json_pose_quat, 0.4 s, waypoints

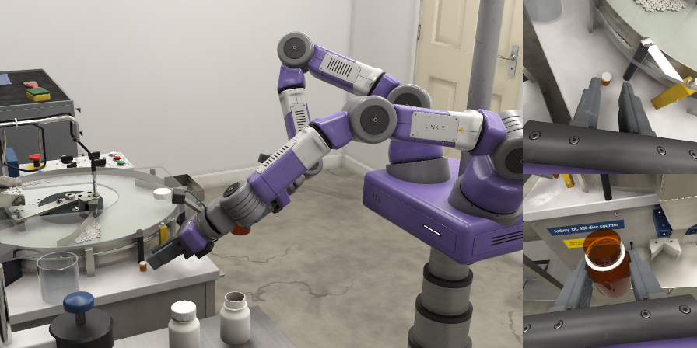R 467 -239 909, 88 11 -46, 12 -99 0, 47. L 733 -71 935, 65 -45 -61, -57 -82 0, 26. Camera 1091 1114 1565, -42 -84 -34, -90 44 1
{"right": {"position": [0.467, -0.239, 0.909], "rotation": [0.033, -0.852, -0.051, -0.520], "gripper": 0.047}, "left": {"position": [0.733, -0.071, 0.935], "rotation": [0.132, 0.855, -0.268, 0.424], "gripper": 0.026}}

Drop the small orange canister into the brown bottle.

{"right": {"gripper": 0.038}, "left": {"position": [0.759, -0.080, 0.927], "rotation": [0.110, 0.865, -0.218, 0.438]}}
